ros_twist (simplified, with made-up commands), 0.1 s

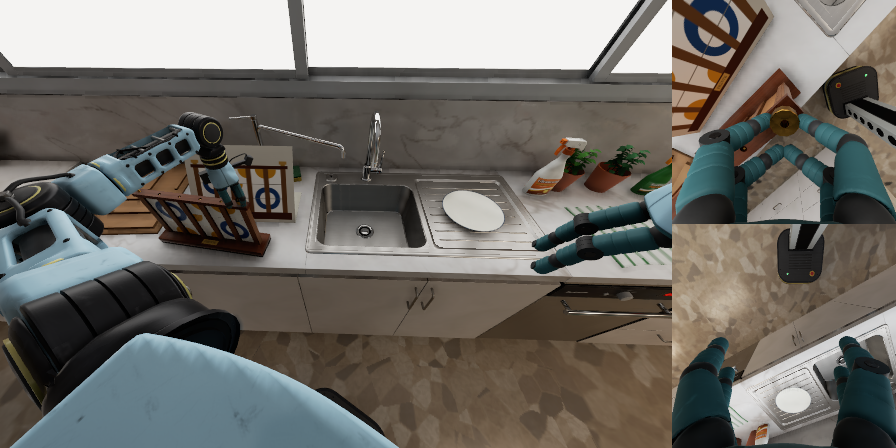R 380 -157 1403, 0 0 -100, 0 100 0, 112, tips 19 -66 131, 19 66 131, -19 66 131, -19 -66 131. L 383 560 1164, -1 -1 -100, -36 -93 1, 22, tips 18 20 130, 19 -19 130, -19 -6 126, -19 6 127. Base. Head 32 49. Camera 119 42 1630, 56 34 -75, 52 -85 0

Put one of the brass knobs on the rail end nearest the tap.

right_twist: {linear: {x: 0.000, y: 0.000, z: 0.000}, angular: {x: 0.00, y: 0.00, z: 0.00}}
right_gripper: {position: 0.112}
right_thumb: {thumb_x: 0.000, thumb_y: 0.000, thumb_z: 0.000}
right_index: {index_x: 0.000, index_y: 0.000, index_z: 0.000}
right_middle: {middle_x: 0.000, middle_y: 0.000, middle_z: 0.000}
right_ring: {ring_x: 0.000, ring_y: 0.000, ring_z: 0.000}
left_twist: {linear: {x: 0.034, y: 0.029, z: -0.001}, angular: {x: 0.04, y: 0.01, z: -2.12}}
left_gripper: {position: 0.007}
left_thumb: {thumb_x: 0.000, thumb_y: 0.000, thumb_z: 0.000}
left_index: {index_x: 0.000, index_y: 0.000, index_z: 0.000}
left_middle: {middle_x: 0.000, middle_y: 0.000, middle_z: 0.000}
left_ring: {ring_x: 0.000, ring_y: 0.000, ring_z: 0.000}
cmd_vel: {linear: {x: 0.000, y: 0.000}, angular: {z: 0.00}}
head: {pan: 0.00, tilt: 0.00}
